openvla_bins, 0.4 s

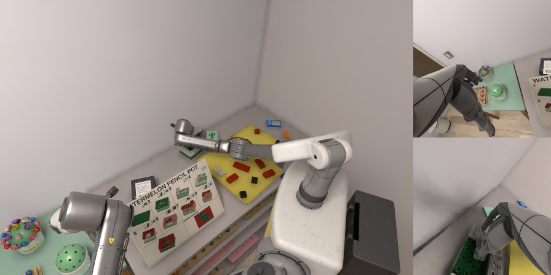R -74 18 1565, -1 70 72, 64 -55 54, 14, tips 16 29 122, 18 70 124, 7 49 67, -11 46 60. L -351 265 712, 1 73 68, 91 28 -32, 104, tips 9 10 133, 25 -112 135, 6 -113 135, -11 -113 131. Base. Camera 1913, -1 -73 -68

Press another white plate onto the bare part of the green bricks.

129 131 129 128 128 128 0 128 126 129 127 130 130 128 128 128 128 128 128 128 128 128 128 128 128 255 128 128 128 128 128 128 128 128 128 128 128 128 128 128 128
